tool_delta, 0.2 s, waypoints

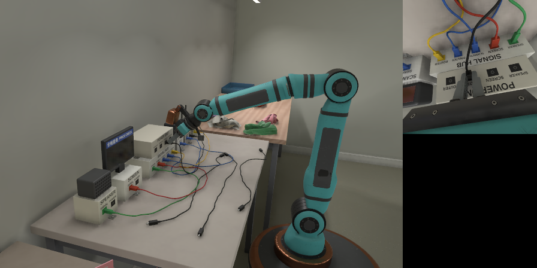R -124 479 1346, -66 72 20, -29 0 -96, 11. Camera 602, 1 31 95, 100 -4 0

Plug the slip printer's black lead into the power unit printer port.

R491500509500497500489
